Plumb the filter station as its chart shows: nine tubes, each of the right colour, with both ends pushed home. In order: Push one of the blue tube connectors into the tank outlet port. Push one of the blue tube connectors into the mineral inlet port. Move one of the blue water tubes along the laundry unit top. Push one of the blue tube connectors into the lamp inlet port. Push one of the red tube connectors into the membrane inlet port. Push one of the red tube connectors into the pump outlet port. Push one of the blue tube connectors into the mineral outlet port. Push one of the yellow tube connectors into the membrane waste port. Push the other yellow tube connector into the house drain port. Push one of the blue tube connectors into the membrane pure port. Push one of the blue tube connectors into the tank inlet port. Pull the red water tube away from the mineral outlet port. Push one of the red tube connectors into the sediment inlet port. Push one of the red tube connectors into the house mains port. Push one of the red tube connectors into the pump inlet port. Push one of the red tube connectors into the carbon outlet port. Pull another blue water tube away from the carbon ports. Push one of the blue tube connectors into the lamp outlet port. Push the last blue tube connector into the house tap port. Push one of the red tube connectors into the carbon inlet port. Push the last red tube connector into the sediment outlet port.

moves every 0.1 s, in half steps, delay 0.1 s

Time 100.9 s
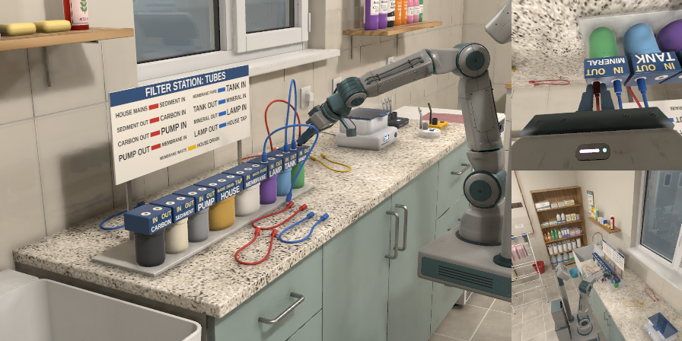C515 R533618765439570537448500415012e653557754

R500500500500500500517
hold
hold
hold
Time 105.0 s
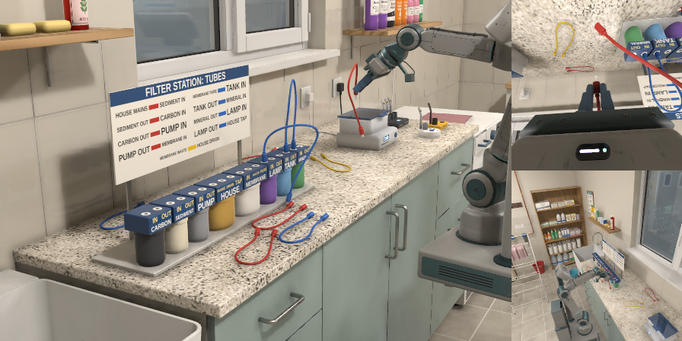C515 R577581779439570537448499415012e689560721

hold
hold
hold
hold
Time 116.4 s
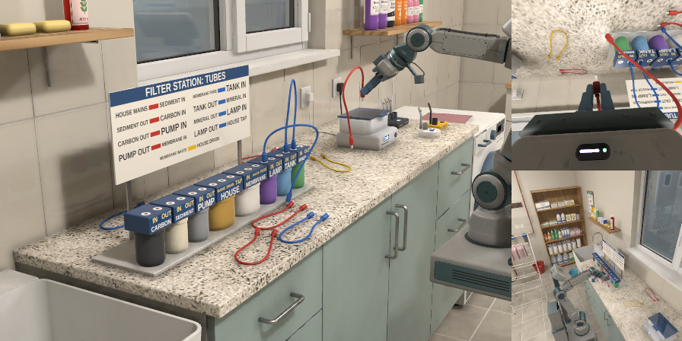C515 R581581765437571532455499411012e696560716

B442497565
R502498499 B437496571
B433495576
B431495579
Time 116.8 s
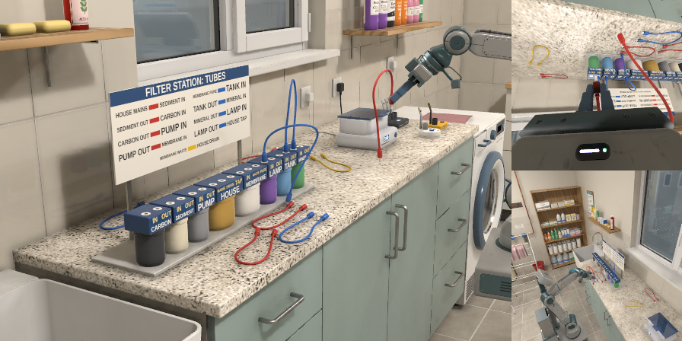C515 R596581735432571521470500405012e719560706

R502500499 B431495577
B433495574
B437496571
B443496564
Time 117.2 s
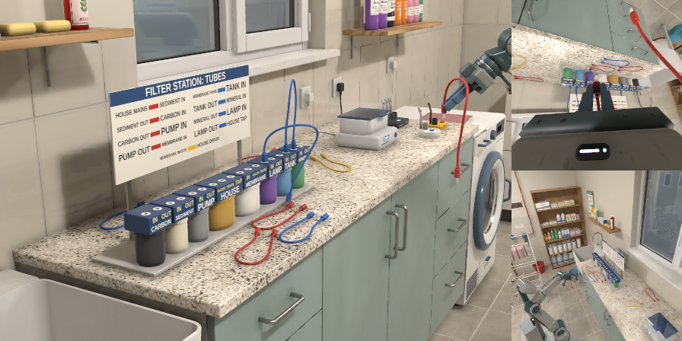C515 R623581698429571505493500400012e750561699

R499500503 B450497556
B458498546
R497500504 B468498533
B479499523
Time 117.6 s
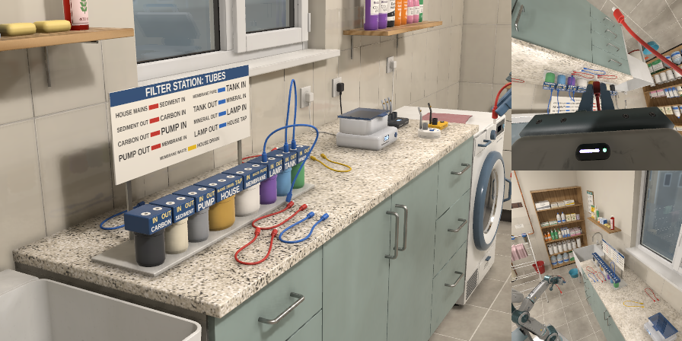C515 R652581675429570492511500401012e774561698

B491499510
R497500502 B503499507
B515499516
B526500533
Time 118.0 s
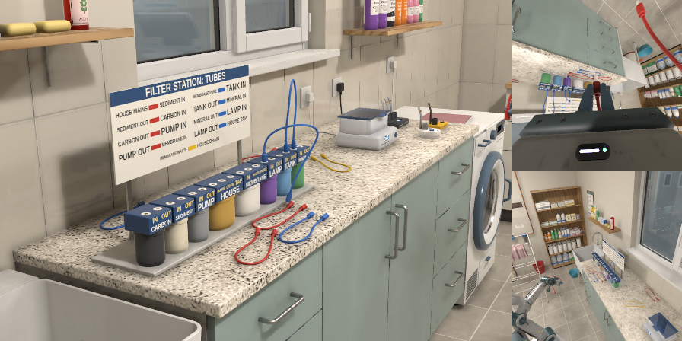C515 R656581672430570490514500401012e779561699

B537501550
R499500498 B547502563
R498502497 B555503570
B561504577
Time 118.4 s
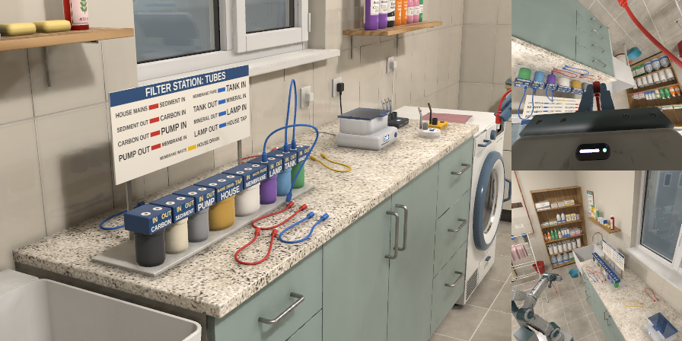C515 R644581657432570480528499404012e766561700

B564505582
B566506583
B565506581
B563506575
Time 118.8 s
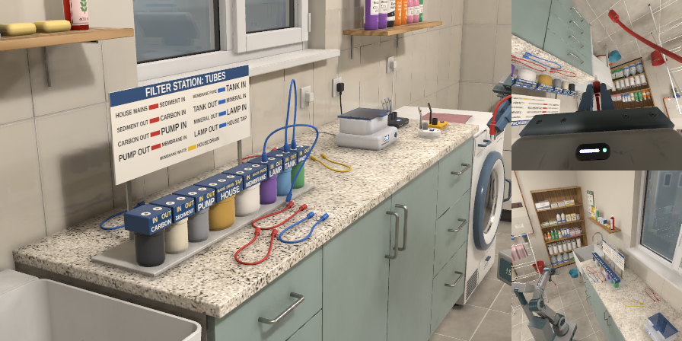C515 R632581628438571465549499413012e741560699

B558505568
B550504558
B541503546
B530502533
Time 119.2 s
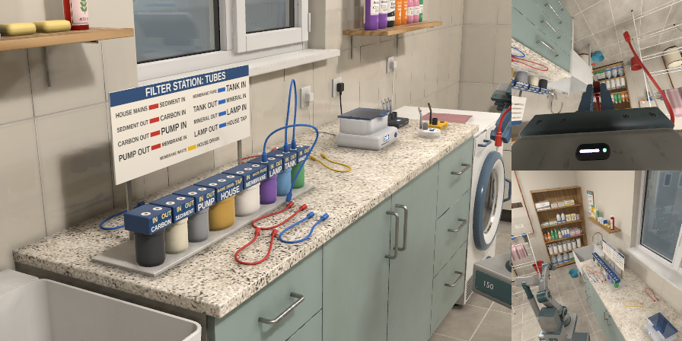C515 R627581603446571454565499424012e720560692

R501498502 B519502520
hold
R500498504 B503502494
B503502484
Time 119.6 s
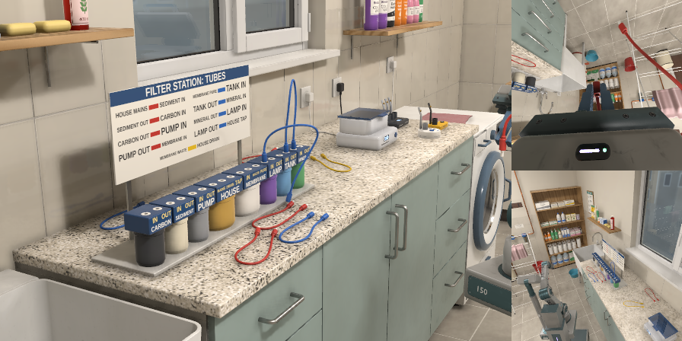C515 R626581595449571451569500427012e712560689

B507501474
B510501463
R498500501 B512501453
B515501443
